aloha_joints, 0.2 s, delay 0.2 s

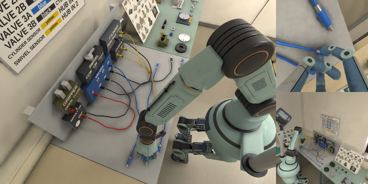R joints -33 27 116 28 28 -106, 307 318 16, -13 29 -95, -38 87 32, 18, tips 0 28 102, 11 1 143, -11 1 143. Torso joints 216. Base. Camera 312 435 787, 17 -49 -86, -94 -34 1
[-0.582, 0.479, 2.020, 0.493, 0.493, -1.850, 0.13, 0.000, 0.028, 0.102, 0.011, 0.001, 0.143, -0.011, 0.001, 0.143, 0.216, 0.000, 0.000, 0.000]

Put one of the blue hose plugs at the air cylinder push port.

[-0.552, 0.334, 2.042, 0.422, 0.573, -1.679, 0.02, 0.000, 0.028, 0.102, -0.008, -0.001, 0.132, 0.008, -0.001, 0.132, 0.216, 0.000, 0.000, 0.000]
